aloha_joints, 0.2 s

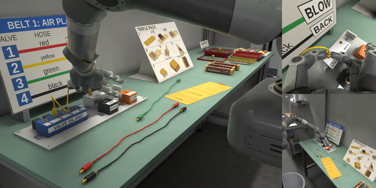R joints -49 71 -59 96 31 15 129, 773 -69 69, 52 -55 -66, -73 -68 0, 7, tips 0 -17 157, 30 115 165, 0 13 159, -30 113 167. Torso joints 802. Camera 14 598 406, 58 -75 -34, -79 -61 1
[-0.849, 1.244, -1.031, 1.670, 0.544, 0.259, 2.252, 0.04, 0.000, -0.017, 0.157, 0.030, 0.115, 0.165, 0.000, 0.013, 0.159, -0.030, 0.113, 0.167, 0.802]

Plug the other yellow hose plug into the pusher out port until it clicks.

[-0.843, 1.260, -1.022, 1.663, 0.553, 0.252, 2.257, 0.00, 0.000, 0.002, 0.145, 0.030, 0.107, 0.170, 0.000, -0.017, 0.137, -0.030, 0.109, 0.169, 0.802]
